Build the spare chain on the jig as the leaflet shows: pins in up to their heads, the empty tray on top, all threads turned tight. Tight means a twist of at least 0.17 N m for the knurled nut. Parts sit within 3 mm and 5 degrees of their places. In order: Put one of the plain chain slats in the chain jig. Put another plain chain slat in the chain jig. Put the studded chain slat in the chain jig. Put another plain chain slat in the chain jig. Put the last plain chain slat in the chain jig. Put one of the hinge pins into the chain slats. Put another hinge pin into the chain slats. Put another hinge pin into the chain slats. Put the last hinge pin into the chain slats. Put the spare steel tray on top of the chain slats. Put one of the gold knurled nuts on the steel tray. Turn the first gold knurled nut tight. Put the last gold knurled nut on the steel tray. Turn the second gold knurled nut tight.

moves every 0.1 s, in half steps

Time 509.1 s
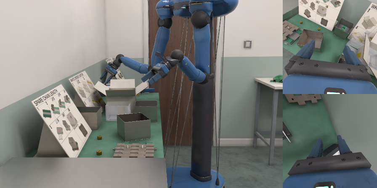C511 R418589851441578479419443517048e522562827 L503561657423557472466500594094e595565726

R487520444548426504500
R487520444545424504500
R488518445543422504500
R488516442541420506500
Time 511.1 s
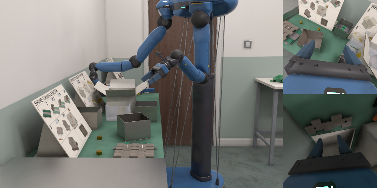C511 R405611794499593464600499494048e486546815 L503561658423558472466500594094e595565726

hold
R500500500
R500500500500500500500
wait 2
R500504500
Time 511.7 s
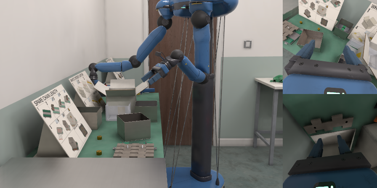C511 R405611793499593464600500497048e485546815 L503561658423557472466500594094e595565726

R500512500
R500520497
R500528497
R500534497
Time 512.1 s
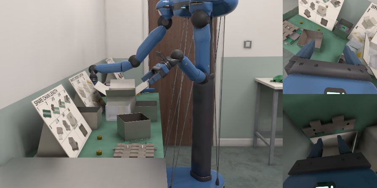C511 R405616793499593464600500497048e484545815 L503561658423557472466500594094e595565726

R499532499
R499526499
R500522500
R500514500
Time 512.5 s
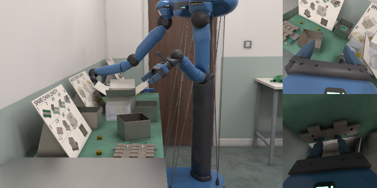C511 R405623793499593464600500497048e482543815 L503561658423557472466500594094e595565726

R500506500
R500502500
hold
R500500500
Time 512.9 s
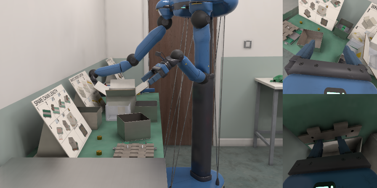C511 R405624793499593464600500497048e481543815 L503561658423557472466500594094e595565726

R500500500501502499460
R500500500501500499460
R500500500500500500460
R500498500500500500460
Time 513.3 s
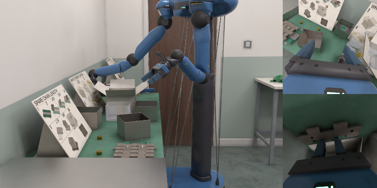C511 R405624793499593464600500496031e481542815 L503561658423557472466500594094e595565726

R501498501500500500469
R500500500
hold
hold
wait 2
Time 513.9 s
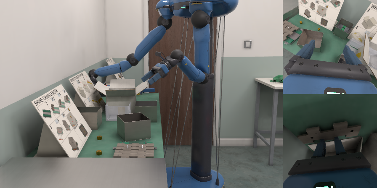C511 R405624793499593464600500496031e481542815 L503561658423557472466500594094e595565726

R501492501
R501480501
R500464506
R502450510500504503500
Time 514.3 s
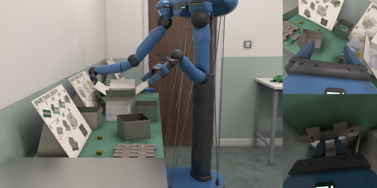C511 R405618793498593465600500496031e483544815 L503561658423558472466500594094e595565726

R503436517500514508500
R505422521499526516500
R508414524495536523500
R509410525491544527500
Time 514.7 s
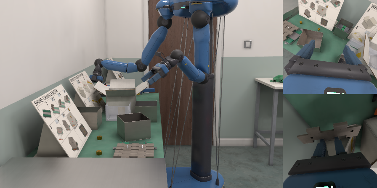C511 R406603797481592466597511478031e497554816 L503561658423558472466500594094e595565726

R509402520490536529500
R507396512491518530500
R507390504495496526500
R507384496499480521500
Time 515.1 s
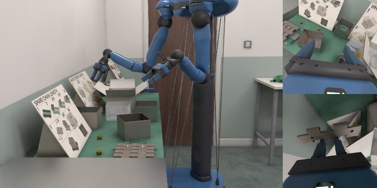C511 R408576800456582463588531465031e508559818 L503561658423557472466500594094e595565726

R510380490501476520500
R515378487498480517500
R521378487495488517500
R524378489491496516500
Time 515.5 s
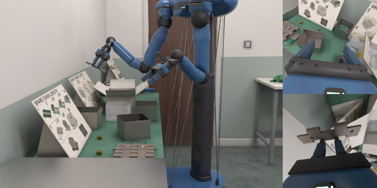C511 R412550798450575457587543475031e503557818 L503561658423557472466500594094e595565726

R522388491489500515500
R520402491491500513500
R512430493493500510500
R507458496496500504500
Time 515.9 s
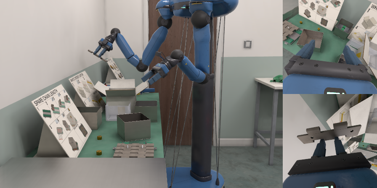C511 R416531796444568453583549471031e498555819 L503561658423557472466500594094e595565726

R503480497
R500492500499500501500
hold
hold
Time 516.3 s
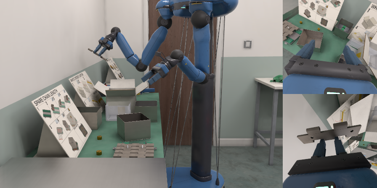C511 R416530796443567452582549471031e497554820 L503561658423557472466500594094e595565726

hold
B501503501
B504510503
B508518505
B511526507
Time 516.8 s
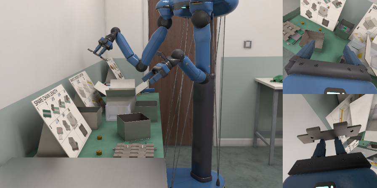C511 R416530793444567451583549471031e497554815 L504560655423557471465500594094e596565722

B514533508
B517539510
B520545512
B521551513
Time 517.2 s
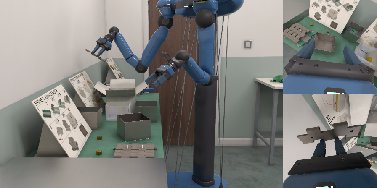C511 R417530766445567450583549474031e497554793 L509561632424557469462500593094e599565704

B523554514
B524558515
B525560516
B526562516
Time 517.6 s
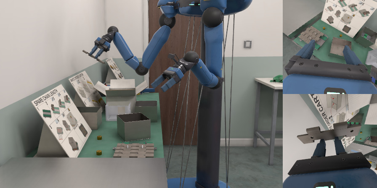C511 R419530731448567447585549478031e498554761 L518561600426558466458500591094e604565677

B527563516
B526563516
B525561516
B524559515
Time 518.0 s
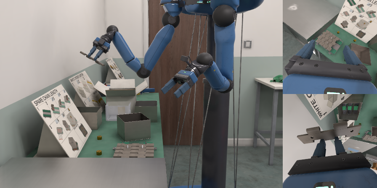C511 R423530696450567445585549482031e501554727 L528561571427558463454500589094e611565648

B523556514
B522551514
B520546513
B517541511
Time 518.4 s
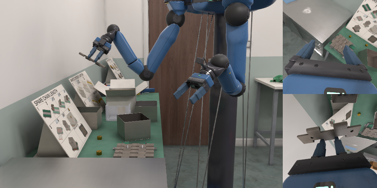C511 R430530659453567443586549486031e505554698 L540561539429558459450499586094e618565624

B514534508
B512527507
B509520505
B505512503
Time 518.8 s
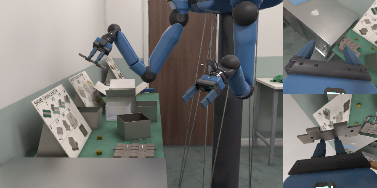C511 R433530643454567442586549488031e508554682 L546561525430558458448499585094e623565611

hold
hold
hold
hold
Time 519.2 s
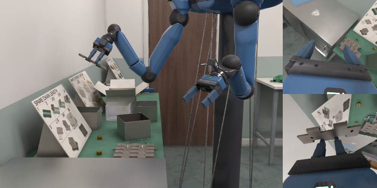C511 R433530641454567442587549488031e508554681 L547561524430557457448500585094e623565610

hold
hold
hold
hold
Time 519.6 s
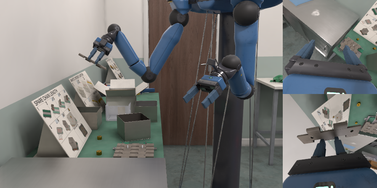C511 R433530641454567442587549488031e508554681 L547561523430557457448500585094e623565610

hold
hold
R505506494498506493500
R514516485498514484500
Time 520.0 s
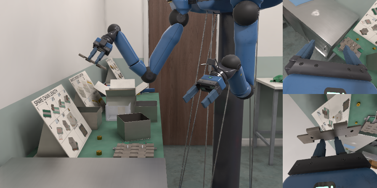C511 R434530641455568442587547486031e508554681 L547561524430557457448500585094e623565610

R525530474495528473500
R536544462494542462500
R544556453494554453500
R549562450491562451500
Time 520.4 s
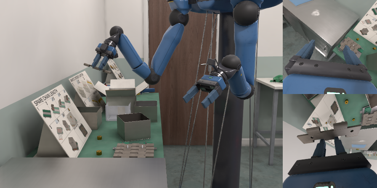C511 R441540633458578453588521457031e514556675 L547561524430557457448500585094e623565610

R551564449491568454500
R549564447491570456500
R549564447490572461500
R551564449492574465500
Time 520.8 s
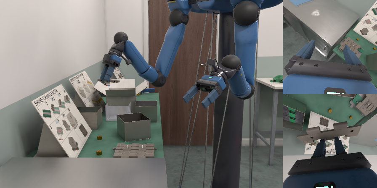C511 R452555621465588468555492417031e522559669 L547561524430558457448500585094e623565610

R552564447495576468500
R551562446495578470500
R549560447495578473500
R551560449496578477500
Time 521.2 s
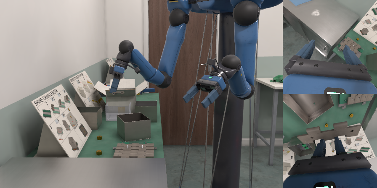C511 R463569609471594485495482402031e528559664 L547561524430557457448500585094e623565610

R552562447497580480500
R551562446499580483500
R551560446501580484500
R552560447504582487500
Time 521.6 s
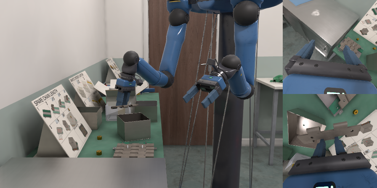C511 R473581599478598499443486419031e530557656 L547561524430557457448500585094e623565610

R552562450508584491500
R549558450512582493500
R544554459520572494500
R539550468525560494500
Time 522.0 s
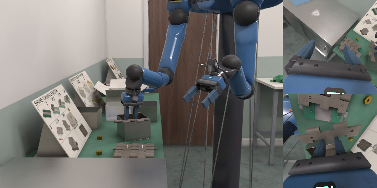C511 R485597587491597522404498473031e528551643 L547561524430557457448500585094e623565610

R533550473523548496500
R523554481516536501500
R514550488506522503500
R505536494500510503500
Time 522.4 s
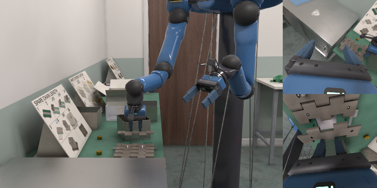C511 R491608582500593536400500502031e525543632 L547561523430558457448500585094e623565610

R501520499
hold
hold
hold
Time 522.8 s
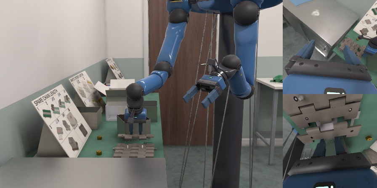C511 R491611582500594535400499503031e525542632 L547561524430557457448500585094e623565610

R500504500
R500510500
R500514500
R500518500
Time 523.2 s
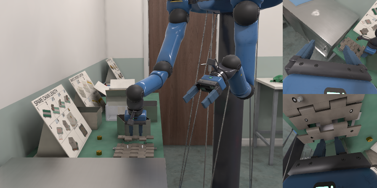C511 R491613582500593536400499503031e525542631 L547561524430557457448500585094e623565610

R500520500499500499500
R501520499
R501516499
R500512500
